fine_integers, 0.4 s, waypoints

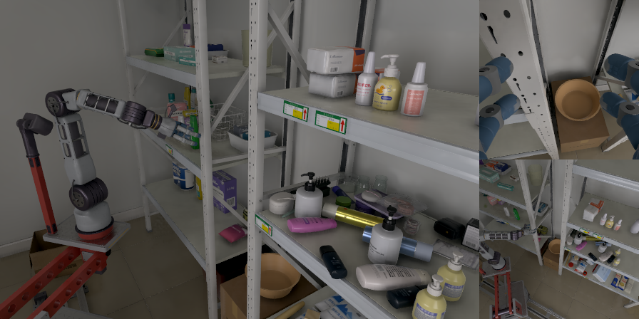R 402 -501 200, 56 -68 -48, -77 -64 0, 74, tips 19 -45 146, 18 45 147, -18 45 147, -18 -45 147. Base. Camera -801 -1034 627, 89 24 -38, 26 -96 0
40191,-50136,20036,21518,-10163,12844,7432,1855,-4511,14610,1842,4521,14651,-1842,4523,14657,-1842,-4489,14662,0,0,0

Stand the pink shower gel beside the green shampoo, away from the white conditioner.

40170,-50129,20058,21517,-10158,12848,7482,1854,-4528,14609,1842,4488,14635,-1842,4479,14624,-1842,-4524,14663,-8678,-9567,2
